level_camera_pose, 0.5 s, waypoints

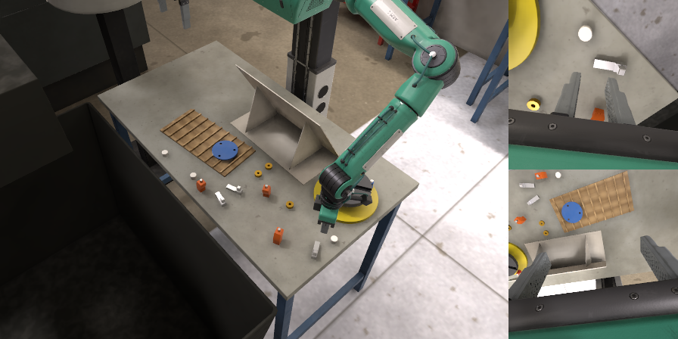R -232 623 1109, 0 100 0, -65 0 76, 110. L 208 1050 675, -1 100 1, -30 1 -95, 30. Base. Camera 2023, 0 76 65, 100 1 0
R442656527500600500435500576110 L552762419499600501470501405030 B500500500

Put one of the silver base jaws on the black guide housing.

L545773408499600500470500405030
